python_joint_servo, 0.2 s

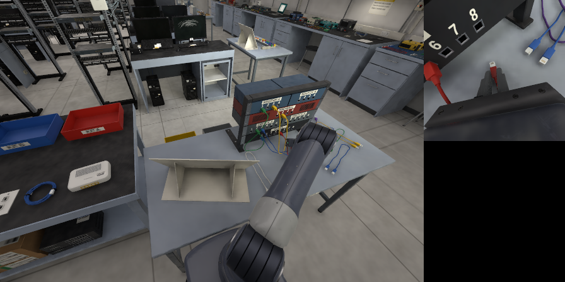R joints 58 76 50 58 24 -78, 517 -586 19, 62 -33 -71, -46 -89 1, 13. Torso joints 525. Base. Head -20 45. Camera 17 123 753, 66 -24 -71, -34 -94 0
arm.servo_j([1.013, 1.324, 0.868, 1.008, 0.427, -1.366])
arm.gripper.move(0.013)
torso.move(0.525)
base.move(0.000, 0.000, 0.000)
head.move(-0.351, 0.785)

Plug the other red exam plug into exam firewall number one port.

arm.servo_j([1.014, 1.308, 0.875, 0.992, 0.433, -1.349])
arm.gripper.move(0.000)
